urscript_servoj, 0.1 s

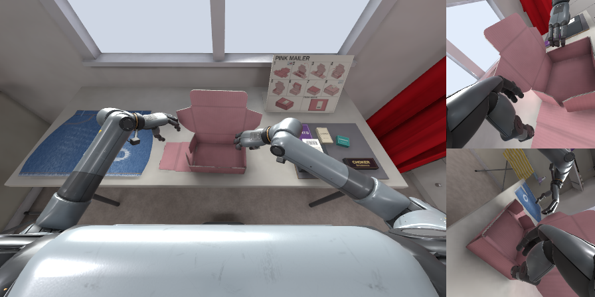R joints 13 54 -39 126 55 -51 -36, 472 -100 106, 31 2 -95, 12 99 6, 33, tips 16 23 123, 26 73 125, 6 72 124, -15 73 121. L joints 1 43 -7 117 65 -63 -26, 525 240 138, 11 -14 -98, -67 72 -18, 62, tips 17 -8 123, 27 -86 125, 6 -86 125, -16 -86 121. Torso joints 668. Base. Camera 119 0 668, 52 0 -85, 0 -100 0
servoj([0.2239, 0.9366, -0.6880, 2.1993, 0.9607, -0.8840, -0.6267]) # right
rq_move(168) # right
set_thumb([0.016, 0.023, 0.123]) # right
set_index([0.026, 0.073, 0.125]) # right
set_middle([0.006, 0.072, 0.124]) # right
set_ring([-0.015, 0.073, 0.121]) # right
servoj([0.0164, 0.7523, -0.1161, 2.0358, 1.1373, -1.0932, -0.4508]) # left
rq_move(91) # left
set_thumb([0.017, -0.008, 0.123]) # left
set_index([0.027, -0.086, 0.125]) # left
set_middle([0.006, -0.086, 0.125]) # left
set_ring([-0.016, -0.086, 0.121]) # left
set_torso([0.668])
set_base([0.000, 0.000, 0.0000])

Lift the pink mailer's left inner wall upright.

servoj([0.2907, 0.9221, -0.6768, 2.1815, 1.0697, -0.9735, -0.5676]) # right
rq_move(150) # right
set_thumb([0.017, 0.018, 0.123]) # right
set_index([0.026, 0.076, 0.125]) # right
set_middle([0.006, 0.076, 0.124]) # right
set_ring([-0.015, 0.076, 0.121]) # right
servoj([0.0160, 0.7518, -0.1165, 2.0348, 1.1375, -1.0928, -0.4518]) # left
rq_move(90) # left
set_thumb([0.017, -0.007, 0.123]) # left
set_base([0.000, 0.000, -0.0002])
